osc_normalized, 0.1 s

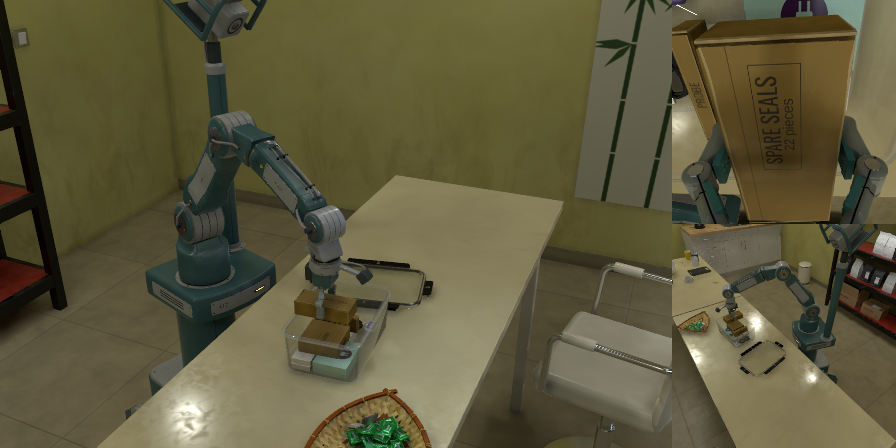R 575 -60 989, 0 0 -100, 40 -92 0, 56. Base. Camera 1514 -963 1807, -64 64 -43, 71 70 -2

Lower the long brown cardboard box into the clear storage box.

[0.006, 0.000, -0.075, 0.000, 0.000, 0.000, -0.32, 0.000, 0.000, 0.000]
